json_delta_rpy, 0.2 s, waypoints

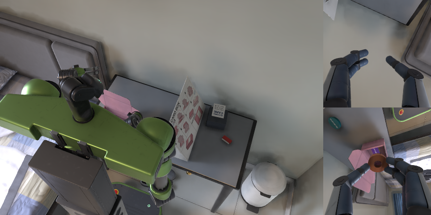R 357 38 253, 20 37 -91, -95 30 -9, 32, tips 0 -25 145, 12 27 147, -12 23 146. L 533 337 388, 80 -33 -50, 10 90 -43, 40, tips 0 29 145, 12 -28 147, -12 -28 146. Base. Camera -331 -396 1633, 51 19 -84, 36 -93 1

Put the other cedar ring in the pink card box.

{"right": {"position": {"x": -28.9, "y": 52.4, "z": -16.6}, "rotation": {"roll": -8.3, "pitch": -0.5, "yaw": 14.1}, "grip": 0.13, "thumb": {"thumb_x": 0.0, "thumb_y": 7.3, "thumb_z": -2.1}, "index": {"index_x": 0.0, "index_y": -9.0, "index_z": -2.1}, "middle": {"middle_x": 0.0, "middle_y": -3.2, "middle_z": -0.9}}, "left": {"position": {"x": 0.2, "y": 0.0, "z": -0.1}, "thumb": {"thumb_x": 0.0, "thumb_y": 0.1, "thumb_z": -0.1}, "index": {"index_x": 0.0, "index_y": 0.7, "index_z": -0.1}, "middle": {"middle_x": 0.0, "middle_y": 0.4, "middle_z": 0.0}}}
